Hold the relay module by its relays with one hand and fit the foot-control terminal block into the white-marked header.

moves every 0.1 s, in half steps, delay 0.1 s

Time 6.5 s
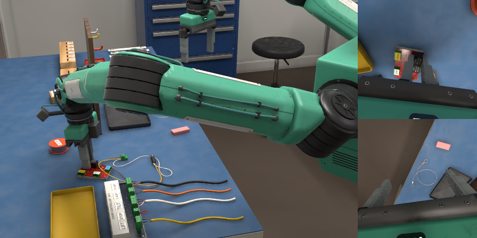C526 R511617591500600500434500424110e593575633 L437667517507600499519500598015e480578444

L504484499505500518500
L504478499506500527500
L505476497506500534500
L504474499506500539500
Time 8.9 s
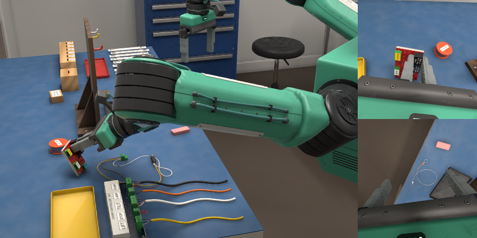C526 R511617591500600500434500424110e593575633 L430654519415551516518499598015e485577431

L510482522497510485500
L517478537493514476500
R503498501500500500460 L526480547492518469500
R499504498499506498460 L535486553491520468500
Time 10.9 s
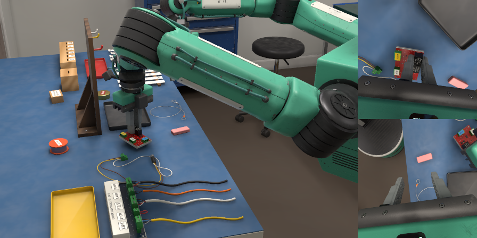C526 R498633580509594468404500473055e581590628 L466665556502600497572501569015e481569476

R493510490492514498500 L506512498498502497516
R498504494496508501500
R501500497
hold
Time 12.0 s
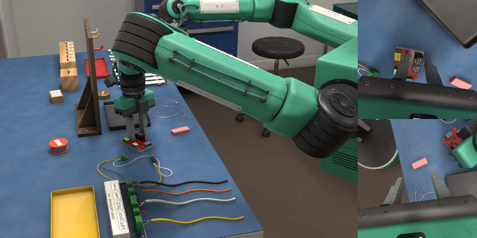C526 R497634578507592462402500482055e581592628 L467668556505600495573500568031e481570477

R504498499
hold
R502500499499502498500 L503496501498498501497
R496506493494508499500 L503488501498492501500e499504503
R488514486489516498500e493516497 L503476498499482498500e499500498
R481522482484524498500 L500466493499474498500e502492492
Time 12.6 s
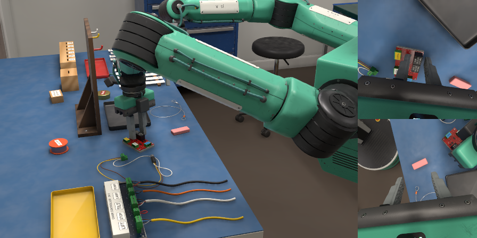C526 R496635577506592460401500484055e581593628 L467667556504600494572501570028e481570477

R477524477483530499500 L498460487499468498500
R477526477481534500500 L496462479498466497500
R475526476479534502500 L493468471498466497500
R473526477481534503500 L491476465498466497500
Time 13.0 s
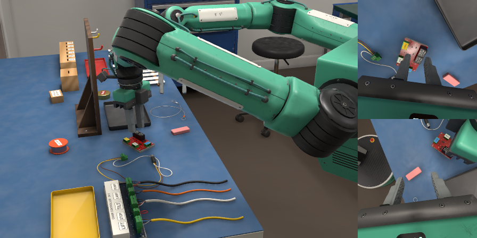C526 R490641572496585448400501508055e581600630 L465659553508600495552500585028e482567471

R473526477481534503500 L489482462499466498500
R474524479480534506500 L489488462499466498500
R474524479481534508500 L489494462498466497500
R472524480481534508500 L488498460498466497500
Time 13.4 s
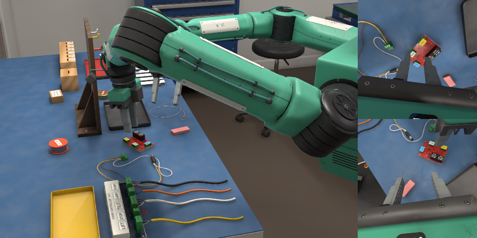C526 R485647568482578440404501530055e583605632 L463656546511599496532500595028e482565465

R472524480482534509500 L488500460501466497500
R473526482483532511500 L488504460501466497500
R475524480483534511500 L489506462501466497500
R473524482483534511500 L489510464501466497500
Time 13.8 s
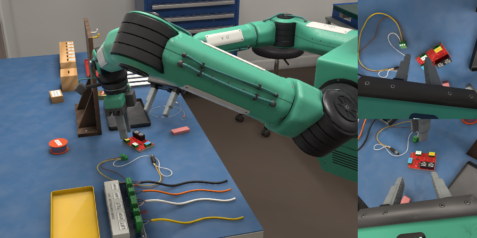C526 R478653563459567437416500554055e585613635 L460657536514599499504500600028e483566455

R473522482484532513500e500508500 L489512464501466497500
R477520484486528512500 L491514472499472498500
R483514489491522508500 L495514482499480498500
R492506496496512505500 L499508491499488498500
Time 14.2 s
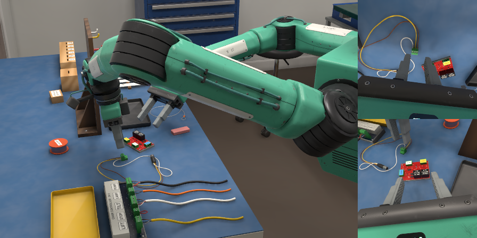C526 R472658560443557441429501570055e585613635 L457660530516599503483500599028e483567450

R499500498499504503500
hold
R504498499
R502498499 L503500501
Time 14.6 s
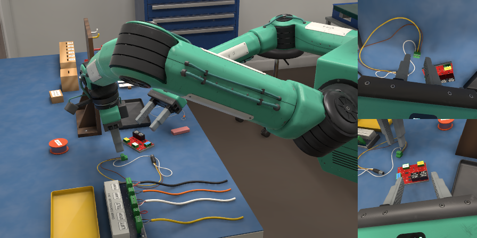C526 R471659559438555444433500574055e585612635 L457661529517599503478501598028e483567450

R496498493 L502508499
R488500489 L502516499
R483508485 L502522499
R483516485 L502526499503500501500
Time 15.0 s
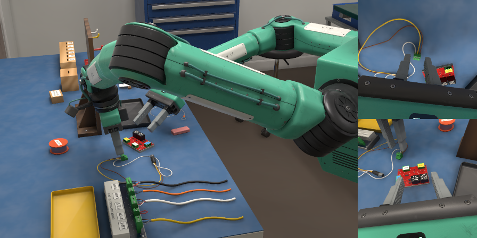C526 R468660557438555443433500574055e582613633 L457664529517599503478501598028e482569450

R487520487 L503524501
R493518493499500503500 L503518501
R498514497 L503512501
R500508500 L503508501
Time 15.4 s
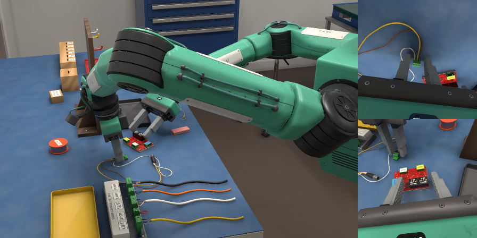C526 R466664556438554443432500574055e580617630 L457669529517599504478500598028e481571451

R502502499
hold
hold
R503498501500500500460 L503498501500500500472
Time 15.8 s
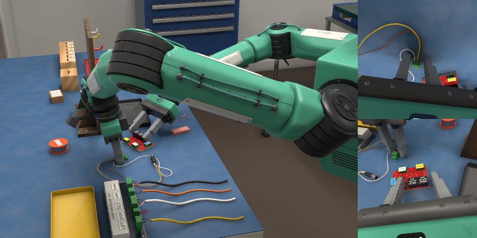C526 R466665555438554443432500574055e580617630 L457670529517599504478499598028e481571451

R503498501500500500460
R503498501500500500460
R503498501500500500490
R503498501500500500490
R503498501500500500490
hold
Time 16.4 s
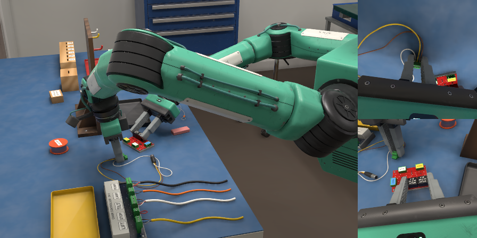C526 R466665556438554443432500574038e580617630 L457670529517598504478500598015e481571451

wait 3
L503492501500492500500
L503486505498482501500
L505484511499474503500
L508488519501470502500
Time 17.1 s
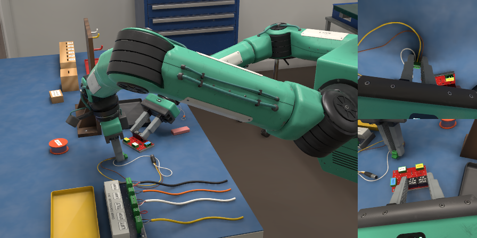C526 R466665556438554443432500574038e580618630 L457668530516599505470500595015e482569451

L509492521501466502500
L508494523500466500500
L511496524500466500500
L513498523499466503500
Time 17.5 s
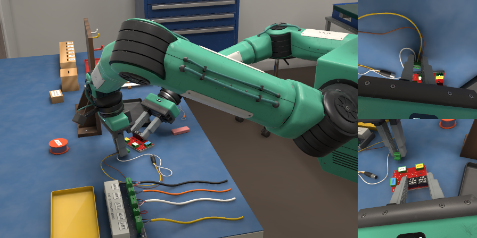C526 R466665556438554443432500574038e580618630 L458667534514599509448500585015e483566455

L514500517499472503500
L510500512501478502500e498502508
L507498507e496510501
L504498502500496500500
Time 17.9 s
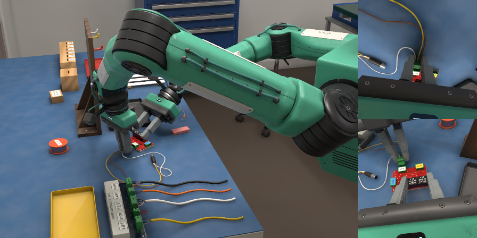C526 R466665556438554443432500574038e580618630 L460668538511599511432499574015e483565456

hold
hold
L506496501
L507496503
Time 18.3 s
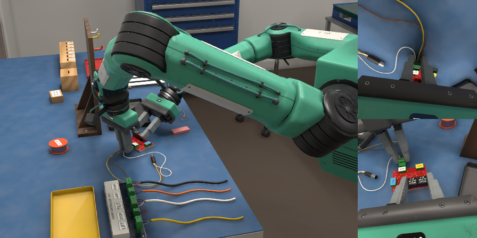C526 R466665556438554443432500574038e580618630 L460668538511599511432499573015e483565456

L508498504
R503498498
R501498497498502501500 L508498504
R499498496 L509500506
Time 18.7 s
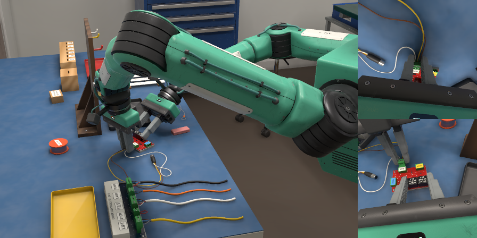C526 R466665556438554443432500574038e580617630 L461668538511599511432499573015e483565457

R497498495497504502500 L510500508501500497500
R496498493497506502500 L513502508
R492498491495506503500 L514502510503500498500
R491498489495506503500 L515502512503500498500
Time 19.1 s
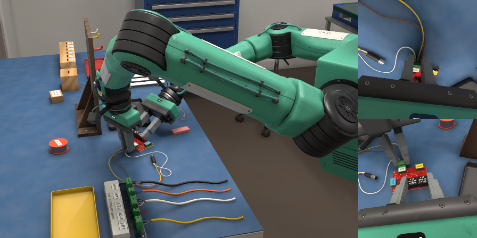C526 R466665555437553444434500575038e580617630 L462668539511599511432500573015e483565458

R490498488495506503500 L516504513
R490498488495506503500 L515504512
L513504508503500498500
R492498488
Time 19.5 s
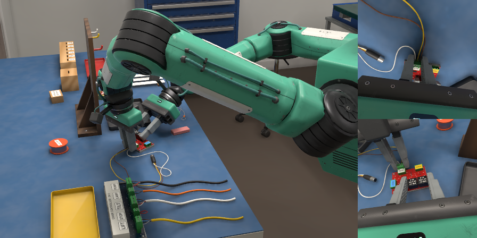C526 R465665555435552445436500577039e580616630 L463668540511599511431500573015e483565458

R497498492500500500500 L508500504
R502498496503498498500 L506498501500500500500
R506498498503496498500 L502496499
R510500501503496498500 L501496497
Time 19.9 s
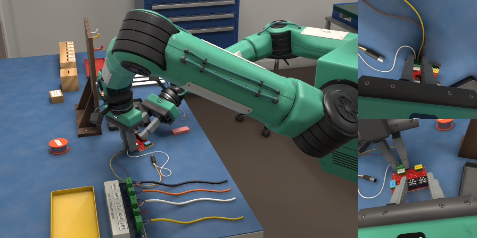C526 R465665555435553445435500576039e580616630 L463668540511599512431499573015e483565458

R509500503503496498500 L498494497
R507498503 L499494498500500500500
R504500502502500499500 L499496498500500500500
L500496500
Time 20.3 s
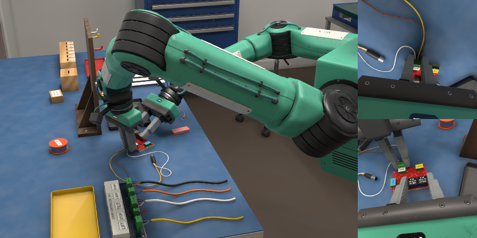C526 R466665555437554444434500575038e580616630 L463668540512599512432500573015e483565458

hold
hold
L502496499500500500515
hold
L502496499
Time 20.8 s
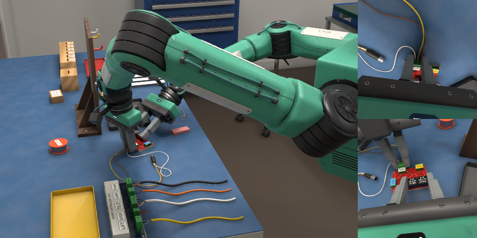C526 R466665555437554444434500575038e580616630 L463668540513599512432500573030e483565458

hold
hold
hold
L502498499503500498492
L502498499507500496470
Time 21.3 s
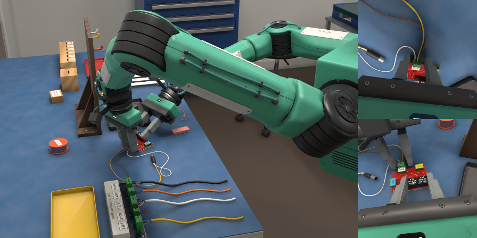C526 R466665555437554444434500575038e580616630 L463668540513598513432500573024e483566457

hold
L502498499
hold
hold
R501498497500502500500 L503498501498502501500
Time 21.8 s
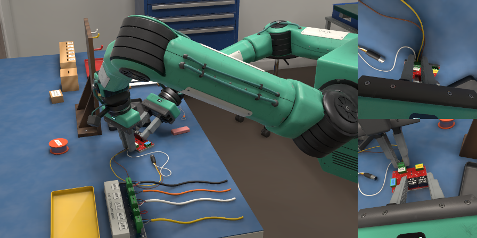C526 R466665555437554444434500575038e580616630 L462668540515598515432499573015e483567455

R498500497498504501500 L505500504497504502500
R494500494497504502500 L506500506
R493500493497506502500 L510502508502500499500
R489500491497508502500 L510502508503500498500
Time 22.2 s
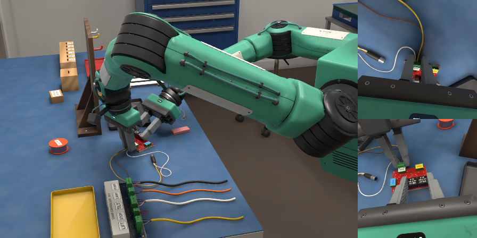C526 R466665555435553445435500576038e580615630 L462668540513598513432499574015e483566457

R488500489 L513502508
hold
hold
R496500493498500501500 L508500504
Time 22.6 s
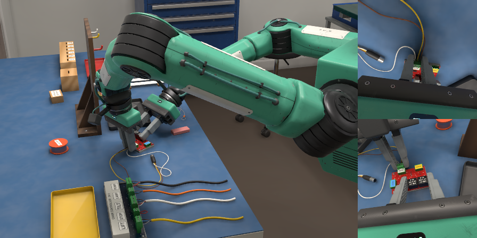C526 R465665555434552446437500577039e580614630 L463668540513598513432499574015e483566457

R502498496502498499500 L504500502500502500500
R506498498503496498500 L502498499
R508498502 L501496497498500501500
R508498502502498499500
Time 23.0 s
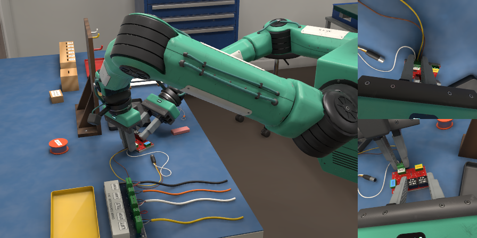C526 R465665555436553445435500576039e580614630 L462668540514598513433500574015e483566457

L501496497
hold
R504498502 L502498499
hold
hold
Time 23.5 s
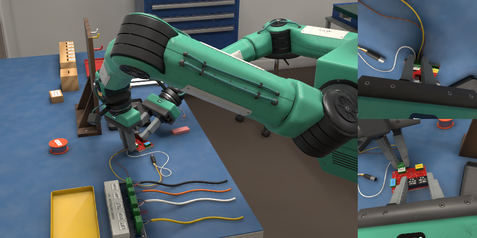C526 R466665555436554445435500576038e580614630 L463668540514598513433500574015e483566457

R504498502500500500517 L500498500498500501515
hold
hold
hold
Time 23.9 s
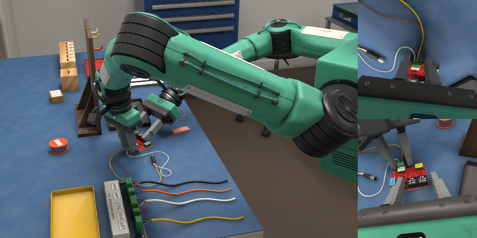C526 R466665556436554445435500576055e580615630 L462668540513598512432500574030e483566457

R506486501 L503486498
R512472507 L505468497
R522454515 L507448496
R530440523 L506434491
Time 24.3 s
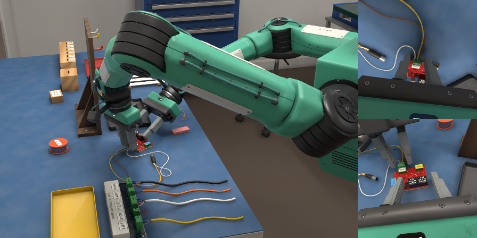C526 R466663556436554445435500576055e581613631 L462665539513598512433500574030e484565456

R535434527 L507426486
R536434529 L510426482e510496460
R534442526 L510432482e504508459
R529454522 L507446481500500500500
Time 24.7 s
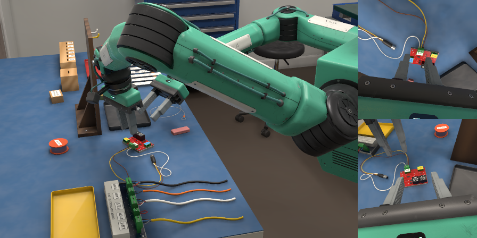C526 R473650562435554446435500576055e588604637 L463650537513598512433499574030e487561449

R520468516 L505462489
R513482508 L504482495
hold
hold
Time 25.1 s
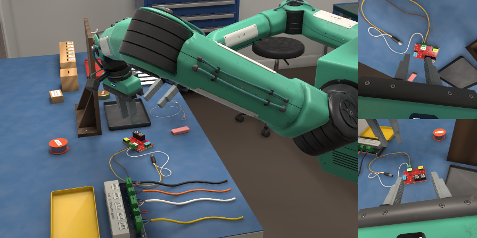C526 R477643565436554445435500576055e592600640 L464642534513598513433499574030e488560444

hold
R502498499
hold
hold
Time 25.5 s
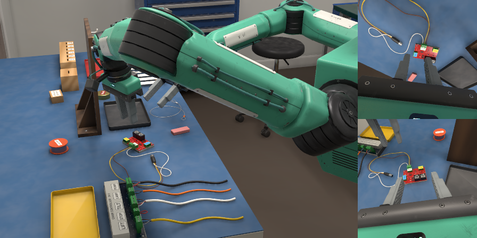C526 R477643565436554445435500576055e592601640 L464643534513598512433500574030e488560444

hold
hold
hold
hold
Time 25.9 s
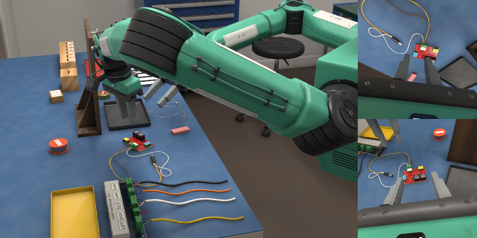C526 R477643565436554445435500576055e592601640 L464643534513598512433500574030e488560444

hold
hold
hold
hold
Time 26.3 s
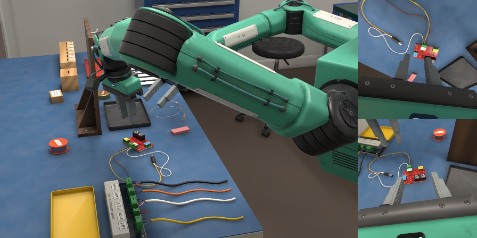C526 R477643565436554445435500576055e592601640 L464643534513598512433500574030e488560444

done
